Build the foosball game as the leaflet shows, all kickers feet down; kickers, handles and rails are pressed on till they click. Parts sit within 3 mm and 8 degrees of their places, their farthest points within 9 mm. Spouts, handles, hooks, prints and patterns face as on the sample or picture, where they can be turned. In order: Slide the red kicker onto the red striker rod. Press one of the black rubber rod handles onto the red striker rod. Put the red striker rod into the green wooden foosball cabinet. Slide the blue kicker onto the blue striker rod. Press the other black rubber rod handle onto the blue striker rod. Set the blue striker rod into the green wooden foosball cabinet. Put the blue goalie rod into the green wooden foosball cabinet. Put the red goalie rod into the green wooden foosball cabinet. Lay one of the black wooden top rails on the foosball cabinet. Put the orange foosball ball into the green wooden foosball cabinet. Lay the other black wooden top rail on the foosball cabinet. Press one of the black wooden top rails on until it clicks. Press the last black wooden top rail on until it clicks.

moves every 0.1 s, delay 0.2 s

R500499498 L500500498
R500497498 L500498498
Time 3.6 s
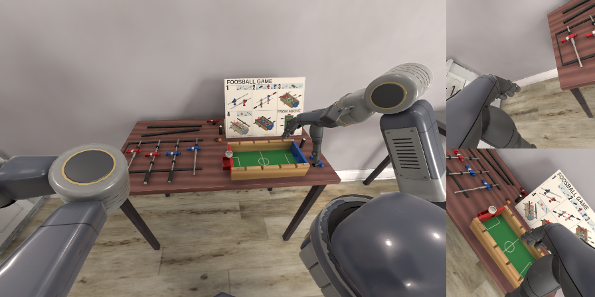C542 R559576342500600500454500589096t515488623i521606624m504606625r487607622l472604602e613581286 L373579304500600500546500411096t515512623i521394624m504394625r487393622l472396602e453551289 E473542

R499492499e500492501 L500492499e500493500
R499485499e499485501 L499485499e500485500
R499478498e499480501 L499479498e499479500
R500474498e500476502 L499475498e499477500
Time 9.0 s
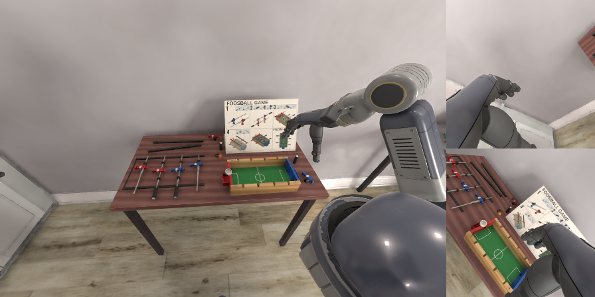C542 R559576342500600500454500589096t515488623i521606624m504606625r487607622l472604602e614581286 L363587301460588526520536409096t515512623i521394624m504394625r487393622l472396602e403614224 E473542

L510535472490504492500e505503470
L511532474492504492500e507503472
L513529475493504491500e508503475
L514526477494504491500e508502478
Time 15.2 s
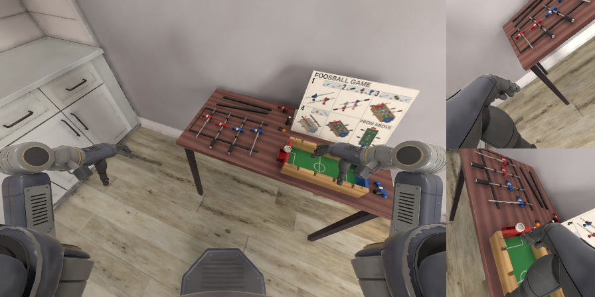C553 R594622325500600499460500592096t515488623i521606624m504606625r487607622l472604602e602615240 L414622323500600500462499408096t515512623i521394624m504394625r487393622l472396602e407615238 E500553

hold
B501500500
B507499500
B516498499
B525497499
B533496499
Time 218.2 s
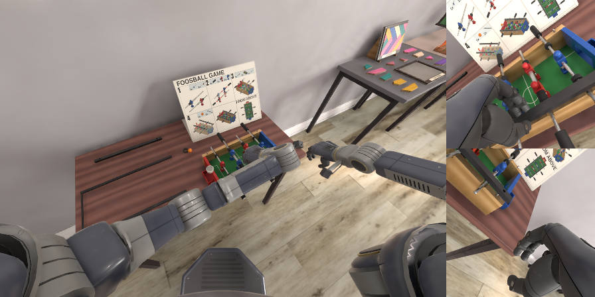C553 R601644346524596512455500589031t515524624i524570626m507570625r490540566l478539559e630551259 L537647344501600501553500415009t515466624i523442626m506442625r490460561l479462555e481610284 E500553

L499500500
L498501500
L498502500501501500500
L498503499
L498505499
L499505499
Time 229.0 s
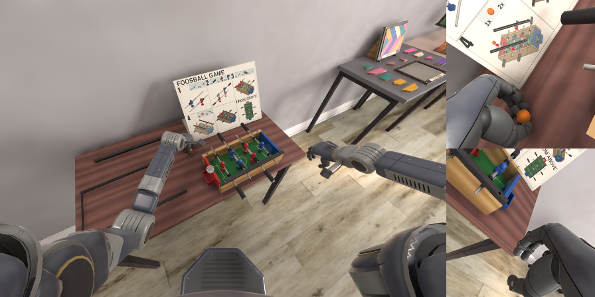C553 R601644346524596512455500589031t515524624i524570626m507570625r490540566l478539559e630551258 L461667377500600500498500400016t515469624i523437625m507437626r490459557l479459552e442622274 E500553

L499488499
L499483500
L499483500
L499486499
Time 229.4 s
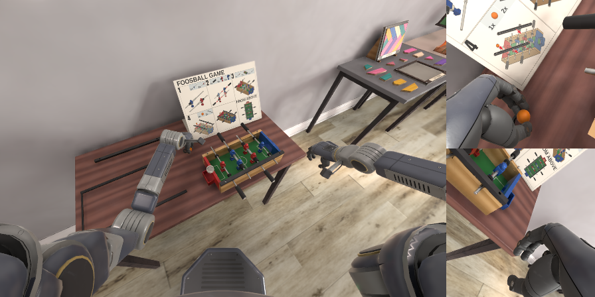C553 R601644346524596512455500589031t515524624i524570626m507570625r490540566l478539559e630551258 L461664376500600500498500400016t515469624i523437625m506438625r490458556l478458551e442622274 E500553

L499493499
Lt500494499i500503499r500499500l500500501
hold
hold
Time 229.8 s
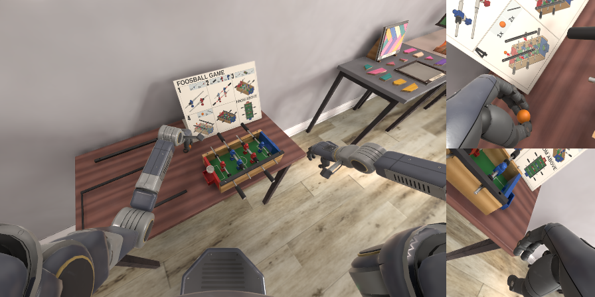C553 R601644346524596512455500589031t515524624i524570626m507570625r490540566l478539559e630551258 L461659377500600500498500400016t515469624i523437625m506438625r490458556l478458551e441622275 E500553

hold
hold
L502495495500501500500
L506490491500502500500
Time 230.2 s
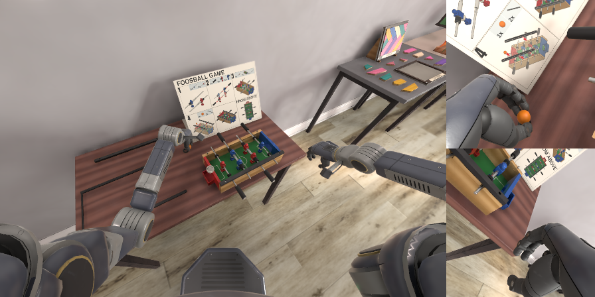C553 R601644346524596512455500589031t515524624i524570626m507570625r490540566l478539559e630551258 L461660377500600500498500400016t515470624i524438625m506438625r490457556l478458551e442622275 E500553

L510484484500504500500
L515479478500506500500
L520475472500507500500t501492498
L523473468500508500500t501490497
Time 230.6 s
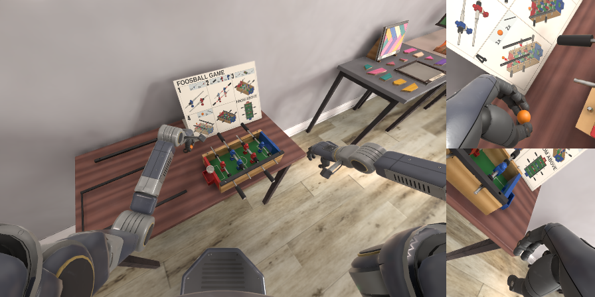C553 R601644346524596512455500589031t515524624i524570626m507570625r490540566l478539559e630551258 L465654372500600500494500400016t515470624i524438625m506438625r490457556l478458551e442623273 E500553

L525475466500509500500t501489497i499503499m499506498l501500499
L527478464499510499500i499504499
L527482463499510499500m500506497
L527487463500510500500t500490497
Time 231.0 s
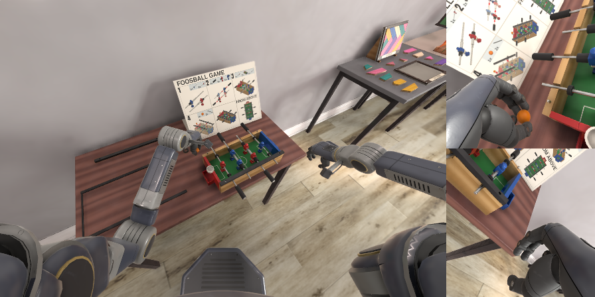C553 R601644346524596512455500589031t515524624i524570626m507570625r490540566l478539559e630551259 L475643358500600501481501402016t515469624i524437625m506438625r490457556l478458551e444625267 E500553

L523495467500509500500
L518502474499507500500t500492498i500503499m500505498
L512508483499505500500t500493498
L507511490i500502499m500504498
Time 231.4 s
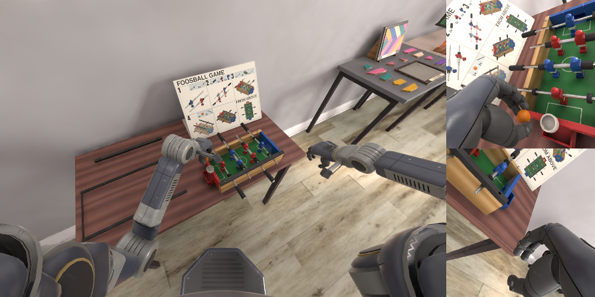C553 R601644346524596512455500589031t515524624i524570626m507570625r490540566l478539559e630551259 L487639343500600501468501405016t515469624i523438625m506438625r490457556l478458551e446628261 E500553

L502510495
L500508498l500500501
hold
hold
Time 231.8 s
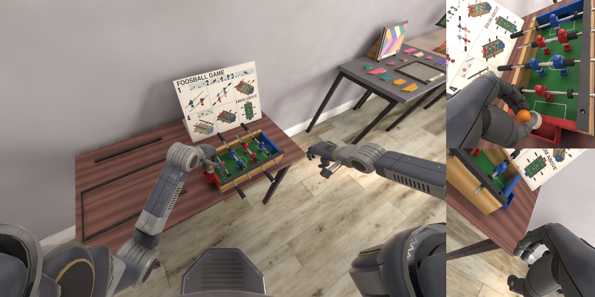C553 R601644346524596512455500589031t515524624i524570626m507570625r490540566l478539559e630551259 L490644340500600500465500406016t515469624i524437625m507438625r490457556l478458551e447629256 E500553

hold
L498502500
L498505500
L499508500
L499509500501501500500
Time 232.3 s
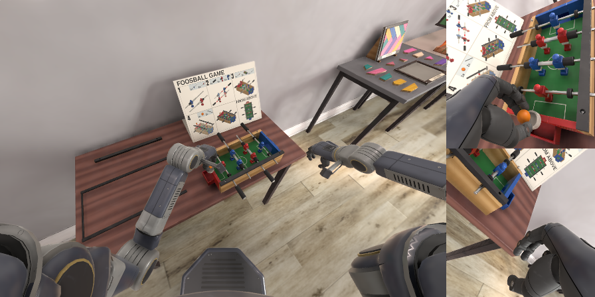C553 R601644346524596512455500589031t515524624i524570626m507570625r490540566l478539559e630551259 L490645340500600500465500406016t515469624i524437625m507438625r490457556l478458551e447629255 E500553

L499507499
L499505499
L499503499
hold
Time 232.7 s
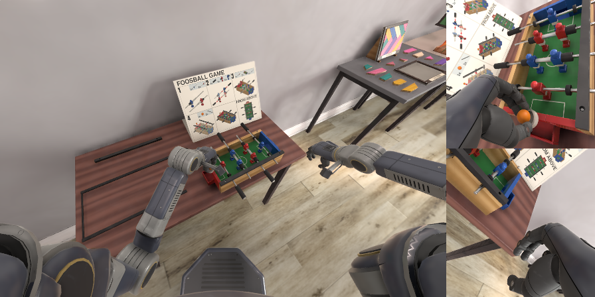C553 R601644346524596512455500589031t515524624i524570626m507570625r490540566l478539559e630551259 L490648340500600501464500407016t515469624i524437625m507438625r490457556l478458551e447629253 E500553

Lt500491498i499503499m499505499
Lt500490497i499504499
Lt500492498i500503499m500504499
Lt500497500i500501500m500501500
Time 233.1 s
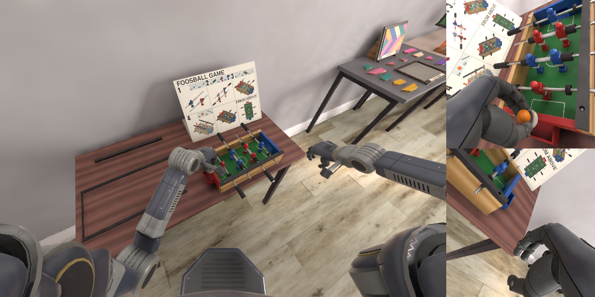C553 R601644346524596512455500589031t515524624i524570626m507570625r490540566l478539559e630551259 L490649341500600501464501407016t515469624i524438625m506438624r490457556l478458551e447629253 E500553

Lt500501500i500499500m501499500
Lt500502500i500497500m500497500
Lt500503499i500496500m500496500
Lt500504499i500495500m500495500
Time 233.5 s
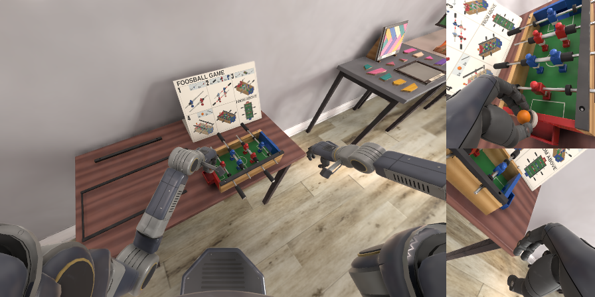C553 R601644346524596512455500589031t515524624i524570626m507570625r490540566l478539559e630551259 L490648341500600501464501407017t515470625i524437625m506438624r490457556l478458551e447629253 E500553

Lt500507500i500494501m500491502r500501502l500502503
Lt500505500m500489502r500502506l500501503
Lm500489503r500501505l501502505
Li500499500m500493502r500501503l501500503
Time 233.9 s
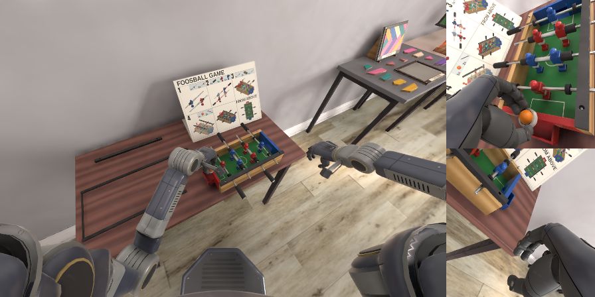C553 R601644346524596512455500589031t515524624i524570626m507570625r490540566l478539559e630551259 L489649340500600501464501407026t515475624i524432625m506436623r490457557l478459552e447629253 E500553

Lm500500501r500500502l500500503
Lm500503500r500500502l500500502
Lr500500502
Lt500500501m500502499r500500502
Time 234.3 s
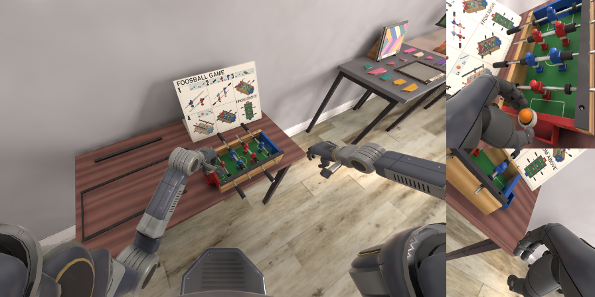C553 R601644346524596512455500589031t515524624i524570626m507570625r490540566l478539559e630551259 L489649340500600501464500407035t515478624i524429625m506425626r490459562l478460557e447629252 E500553

Lr500500502l501500501
L499499499
L499497499r500501501
L499493499r500501501l500501501
L499488499
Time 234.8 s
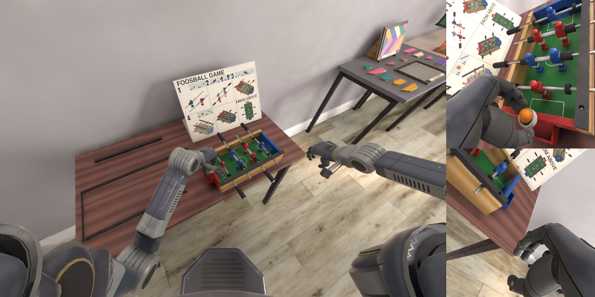C553 R601644346524596512455500589031t515524624i524570626m507570625r490540566l478539559e630551259 L489649340500600501464500407034t515478625i524429625m506429625r490459565l479460559e447629252 E500553

L499484499
L500481499
L500480499
L499482500
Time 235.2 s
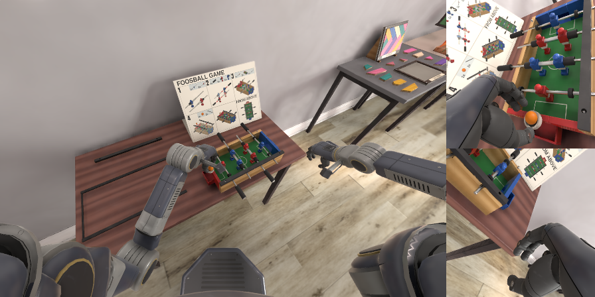C553 R601644346524596512455500589031t515524624i524570626m507570625r490540566l478539559e630551259 L490643340500600501464501407034t515478625i524429625m506429625r490460566l478461560e447629255 E500553

L499487499
L499493499
hold
hold
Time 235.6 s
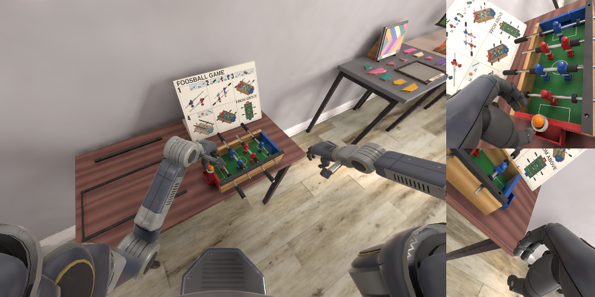C553 R601644346524596512455500589031t515524624i524570626m507570625r490540566l478539559e630551259 L490637340500600501464501407034t515478625i524429625m506429625r490460566l478461560e446628260 E500553

hold
L493501501500499499500t500497499i500501500
L485502504500497499500t501492498i499503499m500502499r500500499l500500499
L475505508500494500500t500498500i500501500m500501500r500499500l501500500
L467507511500493500500t500496500i500502500m500502500r500500499l500500499
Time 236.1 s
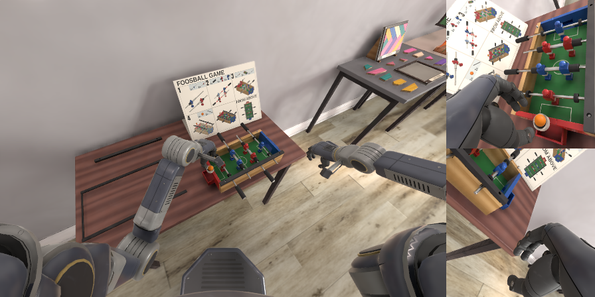C553 R601644346524596512455500589031t515524624i524570626m507570625r490540566l478539559e630551259 L488637341500600501465501406032t515476624i524430625m506429625r490460566l478461560e446628260 E500553

L459508514500491500500t500494499i500503500m500503500r500500497l501499498
L453509516500489500500t500500501i500502500m500502500r500500501l500500501
L451510517500489500500t500499500r500500501l500500501e492499501
L450510517500489500500t500504501r500500502
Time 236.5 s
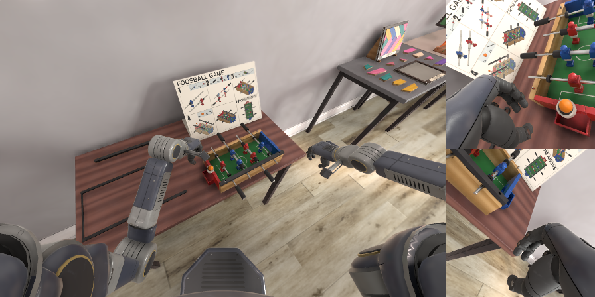C553 R601644346524596512455500589031t515524624i524570626m507570625r490540566l478539559e630551259 L472640347500600500477500403023t515470624i524433625m506432625r490460564l479461558e445628258 E500553

L450510517500489501500
L451510517500489501500
L451510518501489500500
L451510517501489500500
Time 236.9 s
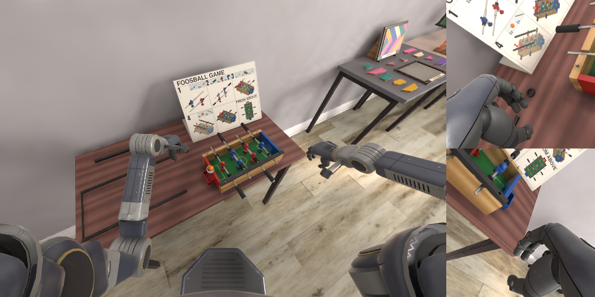C553 R601644346524596512455500589031t515524624i524570626m507570625r490540566l478539559e630551259 L451645354500600500494500400025t515473624i524433625m506432625r490460566l478461560e442628259 E500553

L451509517500489500500
L451510517500489500500
L451510517501489501500
L450510517501489501500
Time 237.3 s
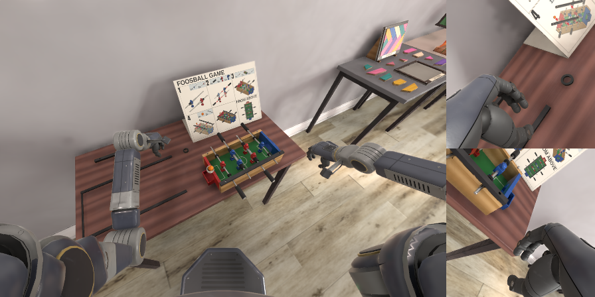C553 R601644346524596512455500589031t515524624i524570626m507570625r490540566l478539559e630551259 L429649362501600500511500401026t515473624i524433625m506432625r490460566l478461560e439626263 E500553

L451509517500489500500
L452509517500489500500
L451510517501489501500
L452510517501489501500
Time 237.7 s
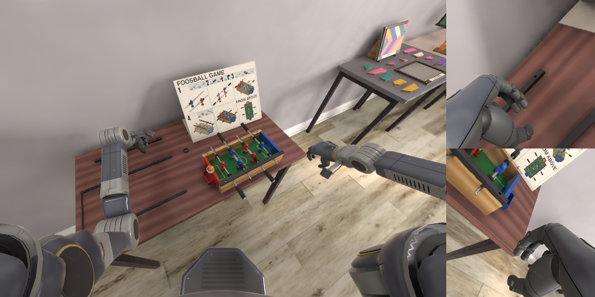C553 R601644346524596512455500589031t515524624i524570626m507570625r490540566l478539559e630551259 L407654370500600499527499404026t515473624i524433625m506432625r490460566l478461560e433622271 E500553

L457508515501490501500
L464506512500491501500
L474505508500494500500
L484503505501496500500
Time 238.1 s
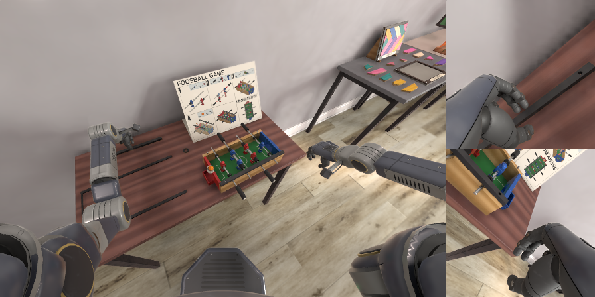C553 R601644346524596512455500589031t515524624i524570626m507570625r490540566l478539559e631551258 L387659377500600500542500409026t515473624i524433625m506432625r490460566l478461560e427615280 E500553

L493501502
hold
hold
hold
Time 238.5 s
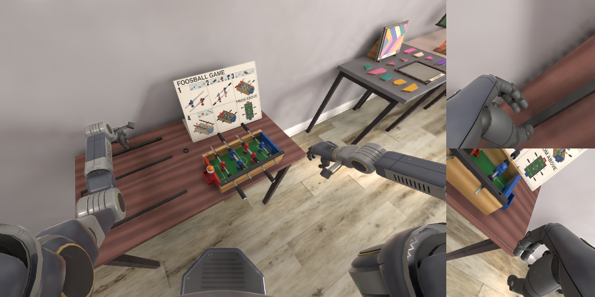C553 R601644346524596512455500589031t515524624i524570626m507570625r490540566l478539559e631551258 L381660380500600500547500412026t515473624i524433625m506432625r490460566l478461560e423610284 E500553

hold
hold
L501500499
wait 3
L500504499
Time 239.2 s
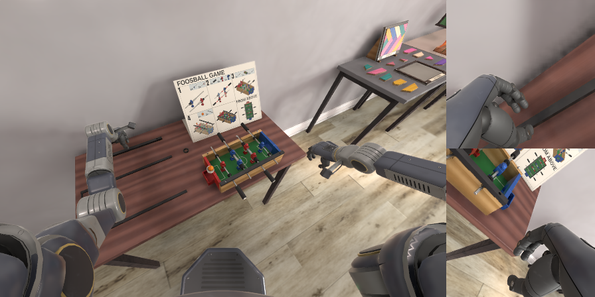C553 R601644346524596512455500589031t515524624i524570626m507570625r490540566l478539559e631551258 L382660380500600500547500411026t515473624i524433625m506432625r490460566l478461560e424611284 E500553

L500510499
L501514499
L501516499
L500514498
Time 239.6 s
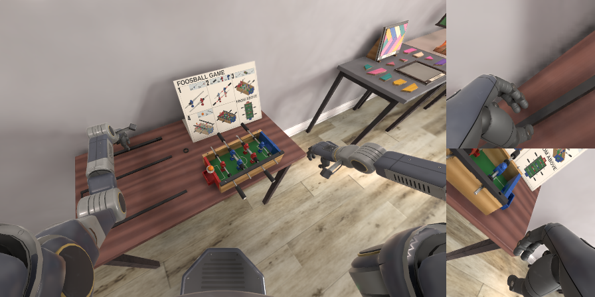C553 R601644346524596512455500589031t515524624i524570626m507570625r490540566l478539559e631551258 L382663380500600500546500411026t515473624i524433625m506432625r490460566l478461560e424611284 E500553

L500509498
L500505499
hold
hold
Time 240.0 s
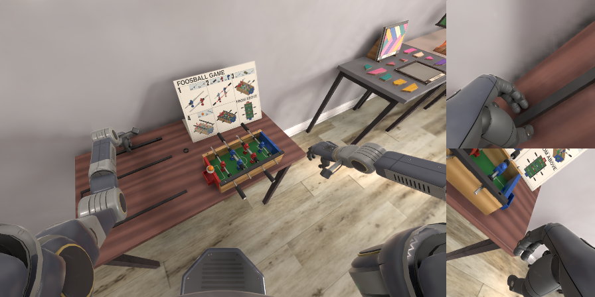C553 R601644346524596512455500589031t515524624i524570626m507570625r490540566l478539559e631551259 L382668380500600500546500411026t515474624i524433625m506432625r490460566l478461560e424611284 E500553

hold
L500501498t500495500i500504500m500503500
L500500498t500494500m500504500
Lt500494500i500505500
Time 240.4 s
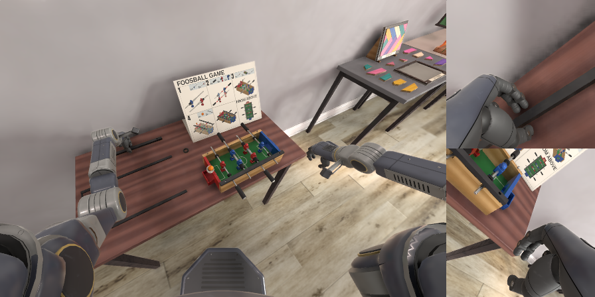C553 R601644346524596512455500589031t515524624i524570626m507570625r490540566l478539559e630551259 L382668380500600500546500411026t515474624i524433625m506432625r490460566l478461560e424610285 E500553

L499499499t500494499i500505500m500504500
Lt500494499i500505500m500504500
Lt500495500i500505500m500504500
Lt500501500i500500499m500504500
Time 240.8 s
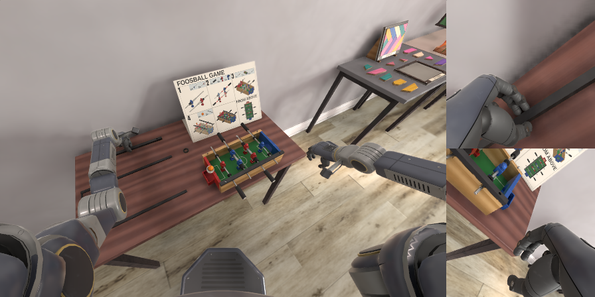C553 R601644346524596512455500589031t515524624i524570626m507570625r490540566l478539559e631551259 L382668380500600500546500411015t515468624i524439625m506437625r490460566l478461560e424611285 E500553

Lm500504501
Lt501493498i499504499m500502499
Lt502481494i498510498m500505497r500500498l501499498
L500500499t503471489i498514496m499509494r500500497
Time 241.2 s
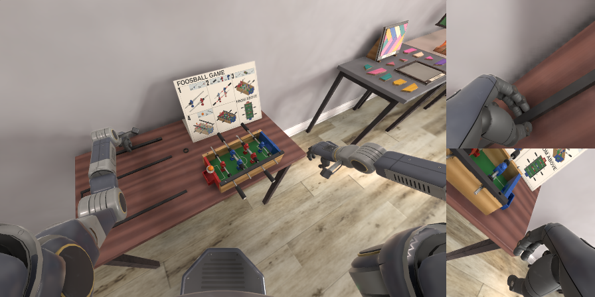C553 R601644346524596512455500589031t515524624i524570626m507570625r490540566l478539559e631551258 L382668380500600500547500411014t515469625i524440625m506441626r490460566l478461560e424611284 E500553

Lt503471488i497515494m499512494l501500497
Lr500500498l501501497
Li497515494l501502497
hold
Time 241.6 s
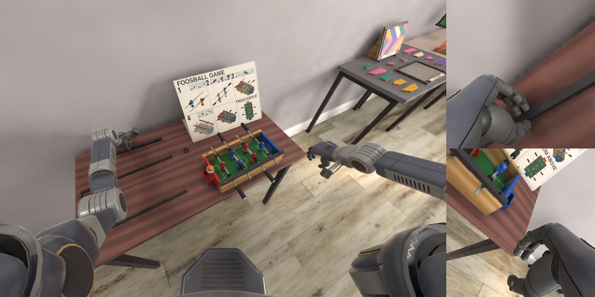C553 R601644346524596512455500589031t515524624i524570626m507570625r490540566l478539559e631551258 L382668380500600500547500411009t514465624i523441625m506440625r490460563l479460557e424611284 E500553

hold
hold
hold
hold
hold
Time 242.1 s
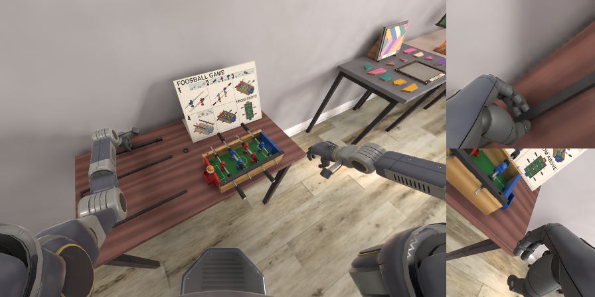C553 R601644346524596512455500589031t515524624i524570626m507570625r490540566l478539559e631551258 L382668380500600500547500411009t514465624i523441625m506440625r490460562l480462555e424611284 E500553

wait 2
L500497499
L500494499
L500488499
L500483498
L499483499
